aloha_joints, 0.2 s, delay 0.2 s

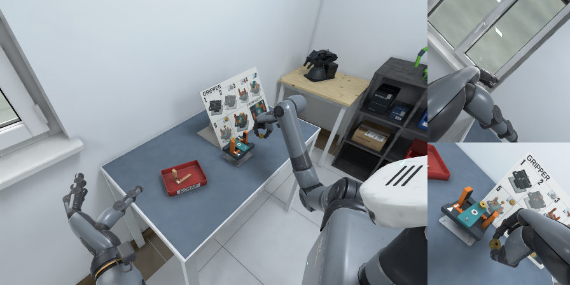R joints 9 32 47 113 35 -103 -15, 412 -599 920, 1 -5 -100, 98 -20 2, 8, tips 15 29 123, 25 62 124, 6 44 65, -13 41 58. L joints 29 26 7 125 -135 55 -97, 556 68 1204, 39 -92 -1, -91 -39 -15, 96, tips 17 13 122, 29 -106 123, 6 -107 125, -18 -107 121. Torso joints 556. Camera 223 234 1582, 35 -67 -65, -89 -46 0
[0.504, 0.453, 0.124, 2.179, -2.350, 0.966, -1.690, 1.00, 0.017, 0.013, 0.122, 0.029, -0.106, 0.123, 0.006, -0.107, 0.125, -0.018, -0.107, 0.121, 0.149, 0.564, 0.821, 1.975, 0.608, -1.806, -0.260, 0.08, 0.015, 0.029, 0.123, 0.025, 0.062, 0.124, 0.006, 0.044, 0.065, -0.013, 0.041, 0.058, 0.556]

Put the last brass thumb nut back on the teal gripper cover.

[0.505, 0.453, 0.124, 2.177, -2.350, 0.966, -1.691, 1.00, 0.017, 0.013, 0.122, 0.029, -0.106, 0.124, 0.006, -0.107, 0.125, -0.018, -0.107, 0.121, 0.089, 0.677, 0.658, 2.005, 0.880, -1.741, -0.258, 0.00, 0.018, 0.043, 0.119, 0.024, 0.049, 0.120, 0.006, 0.045, 0.064, -0.013, 0.042, 0.057, 0.556]
